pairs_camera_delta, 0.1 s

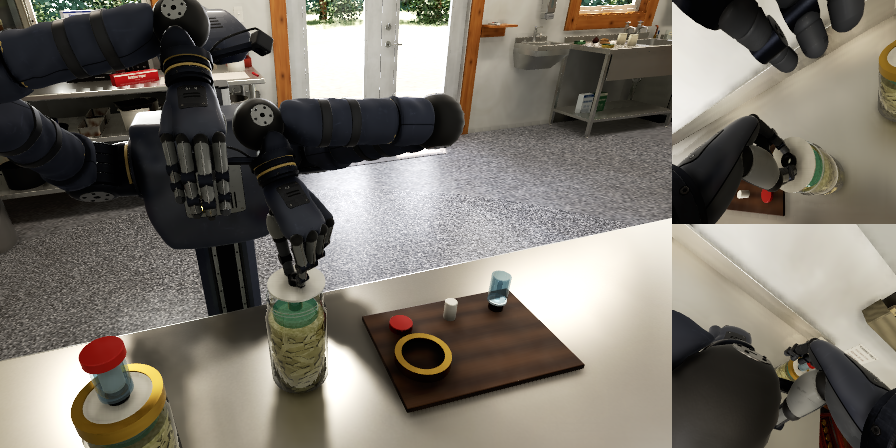R -158 -47 580, 2 88 48, 27 46 -85, 96, tips 15 -12 123, 21 106 124, 4 106 125, -13 107 122, -28 104 102. L -58 74 630, 2 88 48, -58 -38 72, 10, tips 15 -28 124, 15 -60 126, 7 -45 63, -10 -43 56, -22 -42 51. Camera 568, -2 -88 -48

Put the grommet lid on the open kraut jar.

R: position x=+0 y=+0 z=+0 | L: position x=-1 y=+2 z=+1 rotation rx=+0.1 ry=+5.3 rz=+2.9 grip=-10 thumb thumb_x=+2 thumb_y=-18 thumb_z=-5 index index_x=+3 index_y=+17 index_z=-6 middle middle_x=+0 middle_y=+0 middle_z=+0 ring ring_x=+0 ring_y=+0 ring_z=+0 little little_x=+0 little_y=+0 little_z=+0
